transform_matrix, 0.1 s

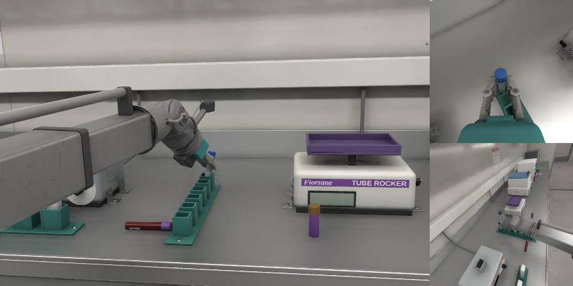R 867 506 965, 71 30 -64, 33 -94 -8, 15. Camera 311 -313 1237, 56 80 -22, 81 -58 -4
matrix: 0.623 0.331 0.709 0.867 0.153 -0.940 0.305 0.506 0.767 -0.082 -0.636 0.965; gripper: 0.015

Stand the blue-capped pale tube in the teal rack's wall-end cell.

matrix: 0.584 0.335 0.740 0.865 0.156 -0.940 0.302 0.506 0.797 -0.061 -0.601 0.973; gripper: 0.011
